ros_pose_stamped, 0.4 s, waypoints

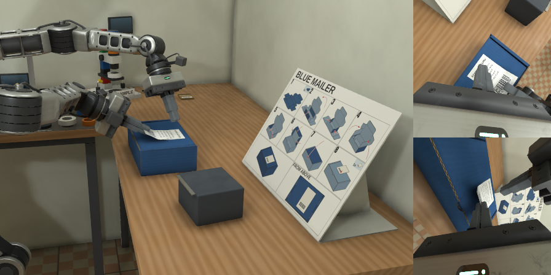R 576 74 96, 85 18 -50, 49 10 87, 0. L 658 98 123, 30 -40 -87, -80 -59 0, 0. Base. Camera 628 -1142 527, 9 93 -35, 100 -9 2
right_pose: {position: {x: 0.5755, y: 0.0743, z: 0.0957}, orientation: {x: 0.547, y: 0.671, z: 0.388, w: 0.315}}
right_gripper: {position: 0.0000}
left_pose: {position: {x: 0.6584, y: 0.0979, z: 0.1233}, orientation: {x: 0.863, y: -0.435, z: 0.231, w: 0.117}}
left_gripper: {position: 0.0000}
base: {forward: 0.0000, left: 0.0000, turn_left: 0.000}

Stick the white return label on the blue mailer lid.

right_pose: {position: {x: 0.5742, y: 0.0747, z: 0.0887}, orientation: {x: 0.548, y: 0.672, z: 0.387, w: 0.315}}
left_pose: {position: {x: 0.6600, y: 0.0908, z: 0.0874}, orientation: {x: 0.862, y: -0.434, z: 0.232, w: 0.117}}
left_gripper: {position: 0.0002}
base: {forward: 0.0001, left: 0.0002, turn_left: 0.000}
